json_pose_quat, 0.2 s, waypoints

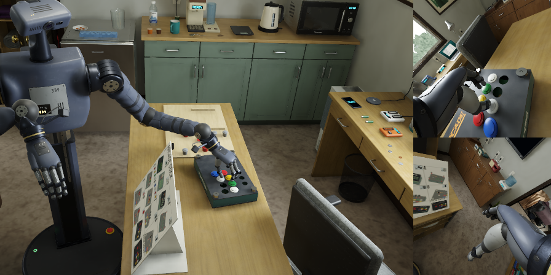R 499 -35 353, 0 0 -100, 97 26 0, 96, tips 15 -12 123, 21 106 124, 4 106 125, -13 107 122, -28 104 102. L 367 638 83, 16 12 -98, -78 -59 -20, 36, tips 15 -21 124, 24 -72 125, 6 -72 125, -10 -40 65, -21 -39 59. Base. Camera 1470 -32 1130, -74 38 -55, 41 91 7
{"right": {"position": [0.499, -0.035, 0.353], "rotation": [0.001, 0.608, 0.794, 0.002], "gripper": 0.096, "thumb": [0.015, -0.012, 0.123], "index": [0.021, 0.106, 0.124], "middle": [0.004, 0.106, 0.125], "ring": [-0.013, 0.107, 0.122], "little": [-0.028, 0.104, 0.102]}, "left": {"position": [0.367, 0.638, 0.083], "rotation": [0.090, -0.891, 0.442, -0.044], "gripper": 0.036, "thumb": [0.015, -0.021, 0.124], "index": [0.024, -0.072, 0.125], "middle": [0.006, -0.072, 0.125], "ring": [-0.010, -0.040, 0.065], "little": [-0.021, -0.039, 0.059]}, "base": [0.000, 0.000, 0.000]}

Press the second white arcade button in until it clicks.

{"right": {"position": [0.500, -0.034, 0.352], "rotation": [0.001, 0.608, 0.794, 0.001]}, "left": {"position": [0.366, 0.639, 0.071], "rotation": [0.088, -0.892, 0.442, -0.043], "thumb": [0.015, -0.022, 0.124], "ring": [-0.010, -0.040, 0.066], "little": [-0.021, -0.039, 0.060]}, "base": [0.000, 0.000, -0.001]}
